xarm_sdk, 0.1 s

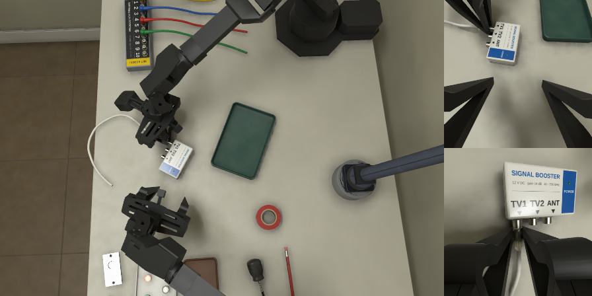R 485 -127 18, -1 30 -95, 46 85 26, 11. L 469 29 60, -22 -52 -83, -91 41 -1, 66. Camera 349 145 955, -1 -25 -97, -100 4 0
right.set_servo_cartesian([484.9, -126.5, 18.1, 164.6, -8.4, 153.9])
right.set_gripper_position(143)
left.set_servo_cartesian([468.8, 28.7, 60.4, -179.3, -34.3, -114.4])
left.set_gripper_position(850)

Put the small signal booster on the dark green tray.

right.set_servo_cartesian([476.8, -105.3, 18.3, 164.6, -8.4, 155.8])
right.set_gripper_position(15)
